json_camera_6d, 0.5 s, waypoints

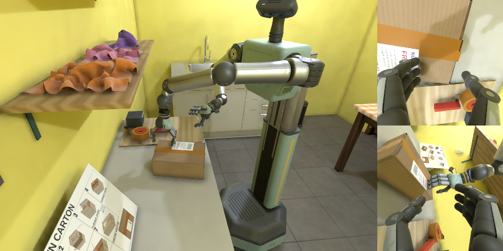R 40 -38 1260, -60 43 -68, -21 -90 -38, 60, tips 0 -39 145, 23 38 146, 0 38 147, -23 38 147. L -136 81 1164, -7 86 51, -100 -7 -2, 85, tips 0 55 145, 23 -49 147, 0 -48 147, -23 -50 147. Base. Camera 786, -1 -87 -50
{"right": {"position": [0.040, -0.038, 1.260], "rotation": [0.772, 0.086, -0.629, -0.212, -0.899, -0.383], "gripper": 0.060, "thumb": [0.000, -0.039, 0.145], "index": [0.023, 0.038, 0.146], "middle": [0.000, 0.038, 0.147], "ring": [-0.023, 0.038, 0.147]}, "left": {"position": [-0.136, 0.081, 1.164], "rotation": [-0.023, 0.505, -0.863, -0.997, -0.074, -0.017], "gripper": 0.085, "thumb": [0.000, 0.055, 0.145], "index": [0.023, -0.049, 0.147], "middle": [0.000, -0.048, 0.147], "ring": [-0.023, -0.050, 0.147]}, "base": [0.000, 0.000, 0.000]}

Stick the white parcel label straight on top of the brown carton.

{"right": {"position": [0.041, -0.038, 1.259], "rotation": [0.773, 0.087, -0.629, -0.211, -0.899, -0.384], "gripper": 0.060, "thumb": [0.000, -0.039, 0.145], "index": [0.023, 0.038, 0.146], "middle": [0.000, 0.038, 0.147], "ring": [-0.023, 0.038, 0.146]}, "left": {"position": [-0.097, 0.065, 1.068], "rotation": [-0.068, 0.650, -0.757, -0.997, -0.067, 0.032], "gripper": 0.090, "thumb": [0.000, 0.054, 0.145], "index": [0.023, -0.052, 0.147], "middle": [0.000, -0.053, 0.147], "ring": [-0.023, -0.053, 0.147]}, "base": [0.000, 0.000, 0.000]}
